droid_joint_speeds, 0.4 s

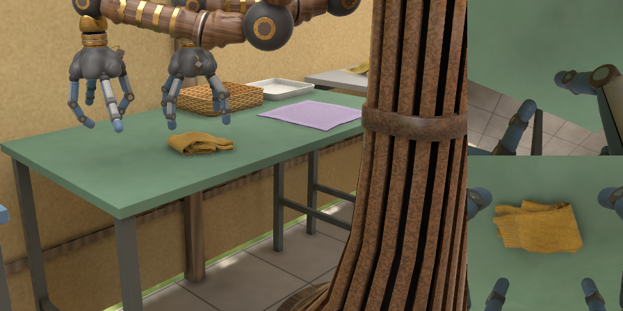R joints -38 23 -28 74 10 -95 50, 420 268 101, 0 -2 -100, 97 25 -1, 175, tips 0 -97 179, 97 0 179, 0 98 179, -97 0 179. L joints 6 4 29 100 -2 -104 39, 484 506 120, 0 -1 -100, -26 -96 1, 42, tips 0 31 179, 146 0 158, 0 -31 179, -144 0 160. Torso joints 612. Base. Camera -675 1120 459, 70 -63 -33, -67 -74 -2

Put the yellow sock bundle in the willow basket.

[-0.03, 0.03, 0.01, -0.05, 0.03, 0.02, 0.04, 0.10, 0.000, 0.000, 0.000, 0.000, 0.000, 0.000, 0.000, 0.000, 0.000, 0.000, 0.000, 0.000, 0.02, 0.04, 0.02, -0.04, -0.02, 0.01, -0.04, 0.78, 0.000, 0.000, 0.000, 0.000, 0.000, 0.000, 0.000, 0.000, 0.000, 0.000, 0.000, 0.000, 0.000, 0.000, 0.000, 0.000]
